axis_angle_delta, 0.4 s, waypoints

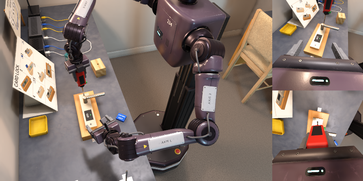R 530 -114 233, 0 -1 -100, -97 -23 0, 42. L 511 173 208, 20 -86 -47, -97 -22 0, 89. Base. Camera 579 703 1066, -27 -58 -77, -93 36 5

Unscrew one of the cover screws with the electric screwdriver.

right position: -0.1 -0.1 -1.1; rotation: 0.77 -0.21 -0.60 0.6; gripper: 3.2
left position: 0.1 -0.1 0.0; rotation: -0.02 0.42 0.91 0.2; gripper: 8.9
base: 0.0 0.0 0.0
